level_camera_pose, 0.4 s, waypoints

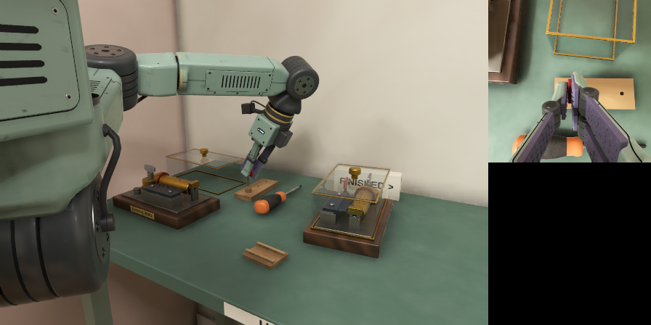R 5 251 814, -42 87 28, 56 0 83, 4. Base. Camera 1143, -1 28 96, 100 3 0
R501563453458587528556500583004 B500500500

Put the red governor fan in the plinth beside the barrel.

R489550452477590536559484579000
